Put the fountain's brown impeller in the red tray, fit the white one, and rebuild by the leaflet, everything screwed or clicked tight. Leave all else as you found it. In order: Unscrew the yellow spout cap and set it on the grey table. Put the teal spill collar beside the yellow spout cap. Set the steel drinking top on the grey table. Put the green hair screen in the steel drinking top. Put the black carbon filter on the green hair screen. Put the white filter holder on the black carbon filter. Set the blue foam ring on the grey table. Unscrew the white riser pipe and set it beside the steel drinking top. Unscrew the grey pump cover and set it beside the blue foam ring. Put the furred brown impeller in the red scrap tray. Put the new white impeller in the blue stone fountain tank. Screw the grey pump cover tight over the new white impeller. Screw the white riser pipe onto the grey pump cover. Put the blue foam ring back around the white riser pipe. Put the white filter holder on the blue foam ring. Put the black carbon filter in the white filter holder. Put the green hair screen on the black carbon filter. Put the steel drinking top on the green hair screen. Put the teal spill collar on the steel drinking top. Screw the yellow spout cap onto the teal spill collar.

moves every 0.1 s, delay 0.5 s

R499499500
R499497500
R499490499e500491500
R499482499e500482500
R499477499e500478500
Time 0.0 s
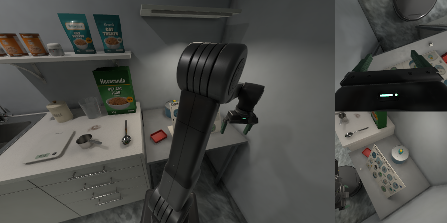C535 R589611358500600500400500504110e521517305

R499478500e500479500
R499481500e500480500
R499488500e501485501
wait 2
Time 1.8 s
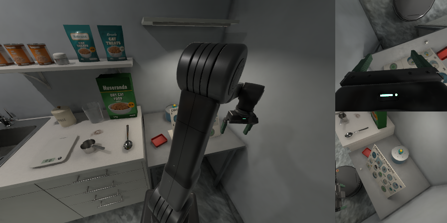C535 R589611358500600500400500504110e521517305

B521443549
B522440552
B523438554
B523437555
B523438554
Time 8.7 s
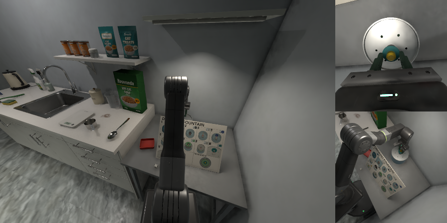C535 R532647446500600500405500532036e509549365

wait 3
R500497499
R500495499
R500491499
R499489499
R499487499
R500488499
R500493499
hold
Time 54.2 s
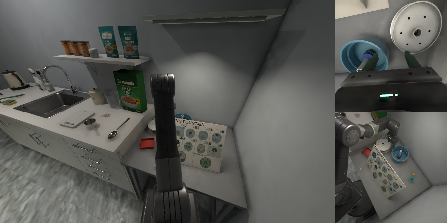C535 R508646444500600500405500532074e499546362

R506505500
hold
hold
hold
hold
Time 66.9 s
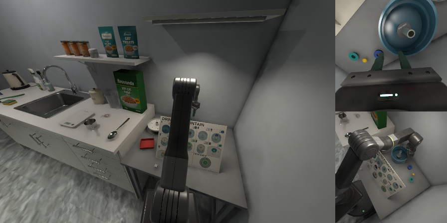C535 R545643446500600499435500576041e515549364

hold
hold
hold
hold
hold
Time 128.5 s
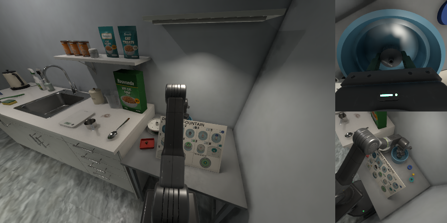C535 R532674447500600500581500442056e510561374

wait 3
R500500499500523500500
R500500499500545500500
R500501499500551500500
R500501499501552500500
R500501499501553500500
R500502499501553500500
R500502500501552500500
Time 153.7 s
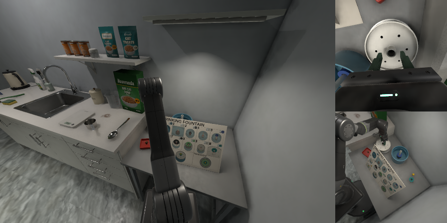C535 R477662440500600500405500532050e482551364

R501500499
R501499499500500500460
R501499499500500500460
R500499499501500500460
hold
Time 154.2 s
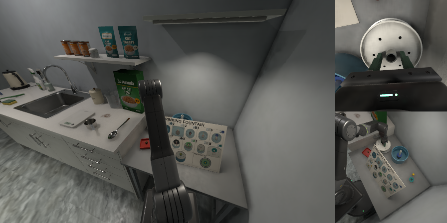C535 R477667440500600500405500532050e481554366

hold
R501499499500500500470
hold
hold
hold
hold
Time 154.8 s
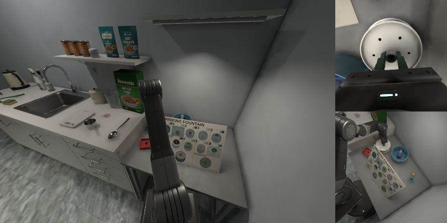C535 R477667440500600500405500532030e481553366

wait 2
R501490499
R504480500
R512469500
R521462501
R530461502
R536466503
R540472504
R543476504
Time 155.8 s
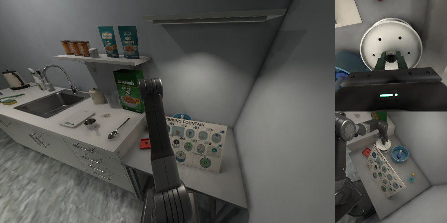C535 R480660440500600500405500532029e483550363

R546481504
R547486504
R548492504
R548497503
R545501504
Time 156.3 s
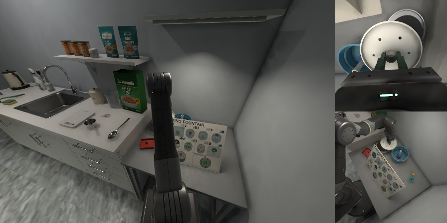C535 R502641443500600500405500532029e494544359

R539504503
R525508501
R510509500
R502506499
hold
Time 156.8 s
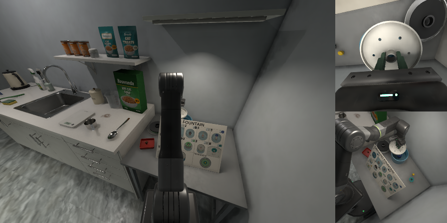C535 R525639446500600500405500532029e506546362

hold
hold
hold
R499499500
hold
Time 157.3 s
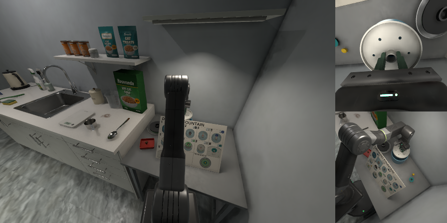C535 R532643446500600500405500532029e510548363

hold
R499499499
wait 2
R500502499
R500504499
R500505499
R500504499
R500503499
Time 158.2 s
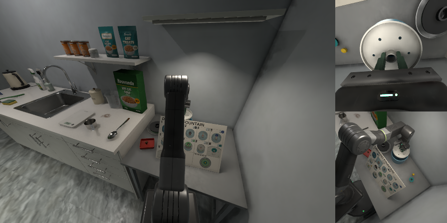C535 R532643446500600500405500532029e509548364

R500502499
hold
hold
hold
R499507499
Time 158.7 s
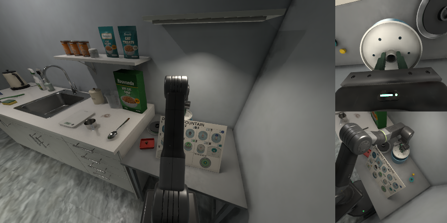C535 R532646446500600500405500532029e509549364

R499516499
R500526499
R500531499
R500527499
R500520499
R500511499
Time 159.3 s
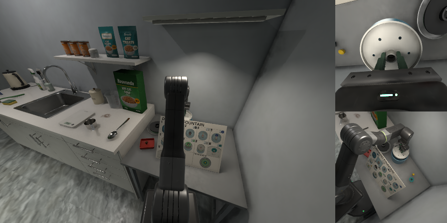C535 R532650447500600500405500532029e510550366

R500506499500500500517
R500502499
hold
hold
hold
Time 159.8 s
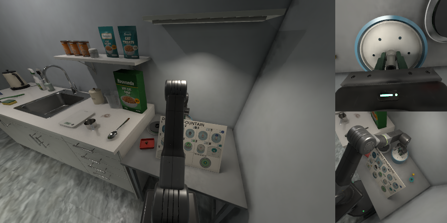C535 R532663446500600500405500532029e510556370

hold
R499490499
R499479499
R500465499
R499457499500500500518
R492460498
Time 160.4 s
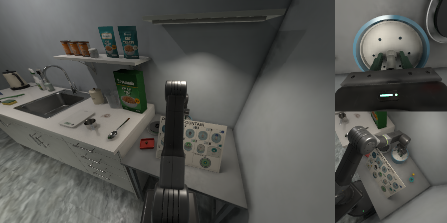C535 R532664446500600500405500532046e510556370

R482471497
R468488496
R456502495
R452511494
R453515494
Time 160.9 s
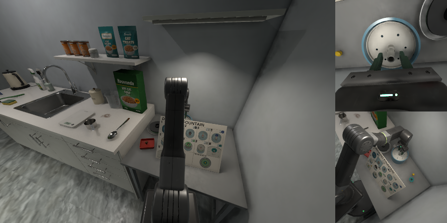C535 R531647446500600501405500532046e509549364

R454519494
R455522495
R456523494
R456523494
R459522495
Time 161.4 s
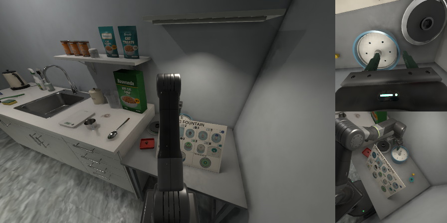C535 R511646444501600500405500532064e498546362

R465520496
R478517496
R490513498
R497507499
hold
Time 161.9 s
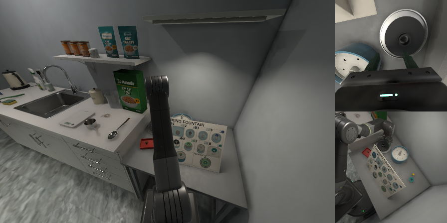C535 R486659441501600500405501532064e485550364

hold
hold
hold
hold
R501499499
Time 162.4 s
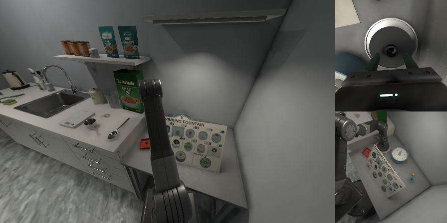C535 R477666441500600500405500532064e481553365

hold
R501499499
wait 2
R501504499
R501510499
R501512499
R500511499
R500508499
R500505499
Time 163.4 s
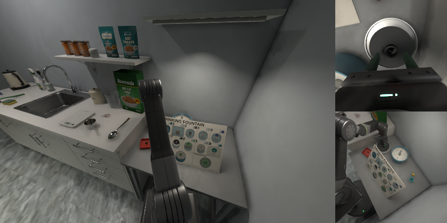C535 R478667441500600500405500532064e481553365

hold
hold
R501499499500500500460
R501499499500500500460
R501499499500500500460
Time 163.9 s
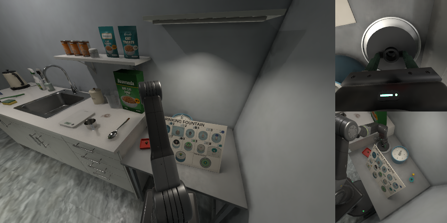C535 R477672441500600500405500532064e481556367

R500499499500500500460
R500499499500500500490
R500499499500500500490
R501499499500500500490
hold
hold
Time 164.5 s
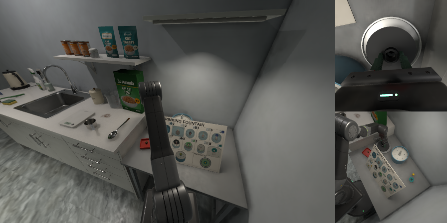C535 R477672440500600500405501532043e481556368

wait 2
R501489499
R504478499
R513465500
R522458502
R529456503
R534459503
R540465503
R545472504
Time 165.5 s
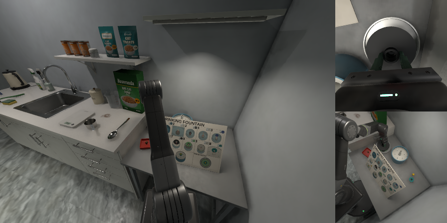C535 R479666440501600500405501532043e483552364

R548477504
R549482504
R551487505
R551493505
R545502503
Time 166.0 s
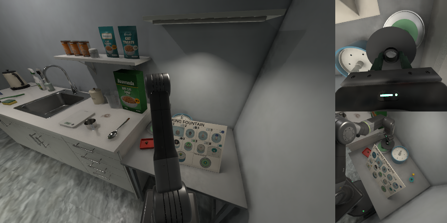C535 R497644443500600500405500532043e494544360

R536512502
R521525502
R507535500
R500531499
R499519499
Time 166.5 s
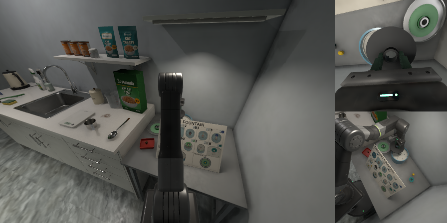C535 R525638446500600500405500532043e507546362

R500508499
hold
hold
hold
hold
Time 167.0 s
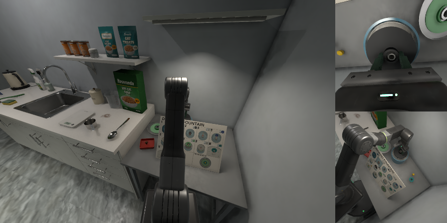C535 R532652446500600500405501532043e510552367

hold
R498499499
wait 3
R500501499
R500504499
R500505499
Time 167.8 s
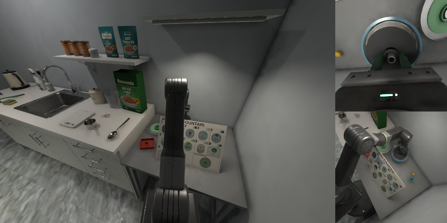C535 R532654447500600500405500532043e510552367

R500504499
R500503499
R500502499
R500501499
hold
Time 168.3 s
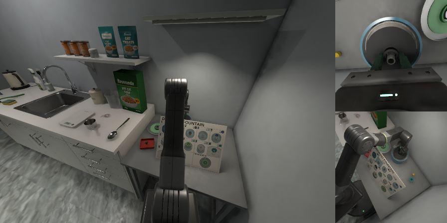C535 R532655446500600500405501532043e510553368

hold
hold
R500505499
R500512499
R500512499
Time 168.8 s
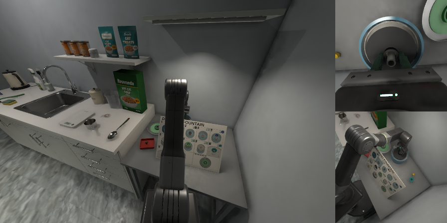C535 R532657446500600500405500532043e510553368

R500507499500500500517
hold
R499500499
hold
hold
hold
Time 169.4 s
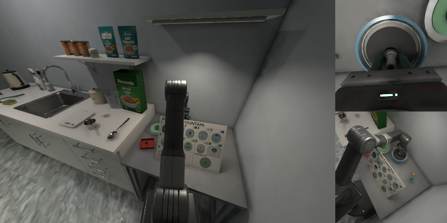C535 R532662446500600500405501532043e510555370

R500490499
R500478499
R500464499
R498457499500500500516
R488464498
R475478497
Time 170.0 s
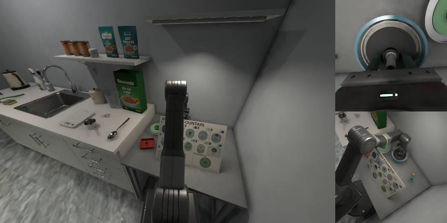C535 R532660446500600500405501532060e510555369

R462493495
R453504494
R451513494
R452518494
R454522494
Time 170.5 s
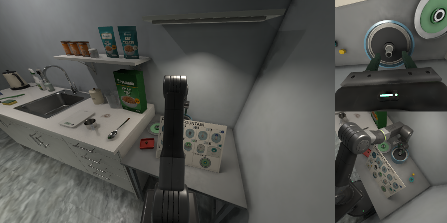C535 R527643446500600500405500532065e507547363

R455525495
R458528495
R460530495
R464531494
R469529495
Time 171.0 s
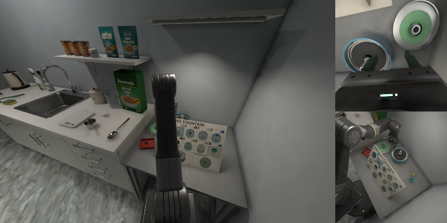C535 R501650443501600500405501532076e494547362

R480522497
R491515498
R498508499
hold
hold
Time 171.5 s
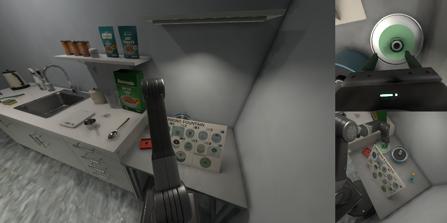C535 R479669441501600499405501532076e482554366

hold
hold
hold
R501499499
hold
R501499499
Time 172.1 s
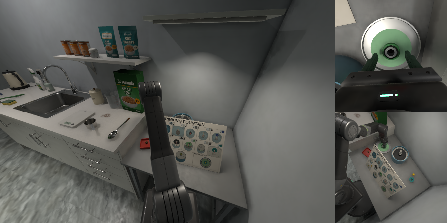C535 R477672441500600500405501532076e481556367

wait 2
R501504499
R501509499
R501511499
R500511499
R500508499
R500504499
R501501499
hold
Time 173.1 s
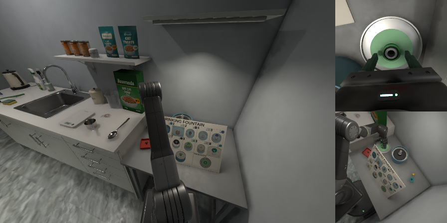C535 R478675441501600500405501532076e480558369

R501499499500500501460
R500499499500500501460
R500499499501500500460
hold
R500499499500500500460
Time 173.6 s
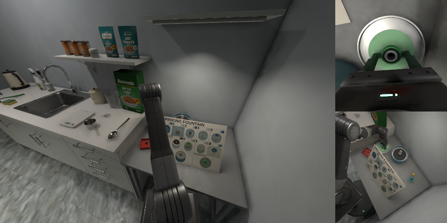C535 R478678441500600500405501532076e480559370

R501499500500500500490
R501499499500500500490
R501499499500500500490
hold
hold
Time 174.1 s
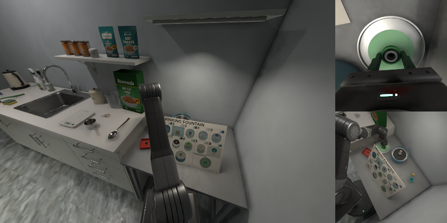C535 R477678441500600500405500532055e480559370

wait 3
R500489499
R502477499
R509464500
R518455501
R526453502
R533457502
R539463503
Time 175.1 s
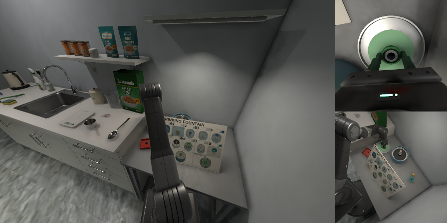C535 R478673440500600500405500531055e481556368

R544468504
R547473504
R549477504
R551485504
R552492504
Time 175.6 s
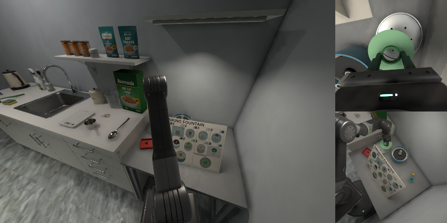C535 R491652442500600500405500531055e491546361

R548500504
R541509504
R526523502
R511534500
R503530499
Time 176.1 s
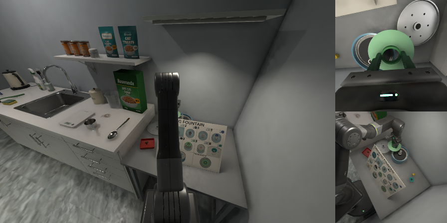C535 R520640445500600500405500531055e504545361

R500519499
R499508499
R499502499
hold
hold
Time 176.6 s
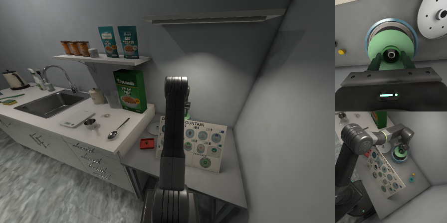C535 R533651446500600500405500531055e510552367

hold
hold
R499499499
hold
R499499499
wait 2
R500502499
R499505499
R499505499
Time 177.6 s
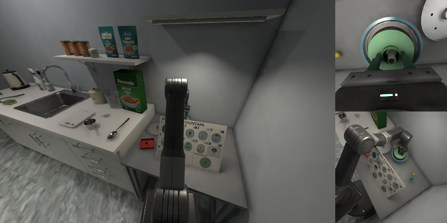C535 R532655446500600500405500531055e510552367

R500504499
R500503499
R500503499
hold
hold
hold
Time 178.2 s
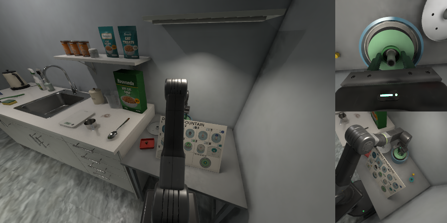C535 R532657446500600500405500531055e510553368

R500503499
R500506499
R499506499
R499504499500500500517
R500502499
hold
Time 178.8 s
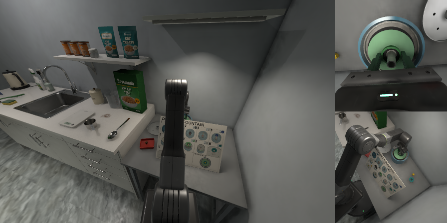C535 R532658446500600500405500531055e510554369

hold
hold
hold
R499490499
R499479499
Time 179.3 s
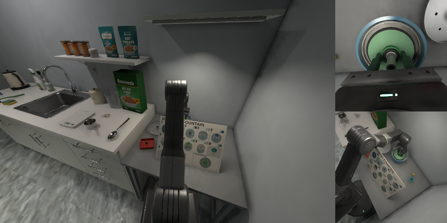C535 R532661446500600500405500531069e510555370

R500465499
R498458499500500500484
R487466498
R473480496
R461494495
R453505494
